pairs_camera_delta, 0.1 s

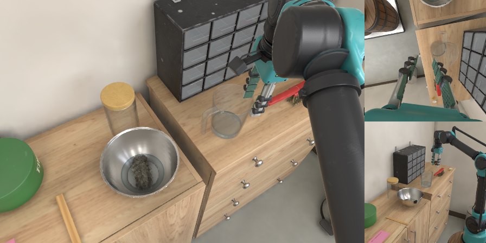R 165 -49 635, -5 53 85, -18 -84 51, 42. Camera 785, 4 -59 -81

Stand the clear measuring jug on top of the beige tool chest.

position x=+0 y=+4 z=-4 rotation rx=-0.1 ry=+0.0 rz=+0.0
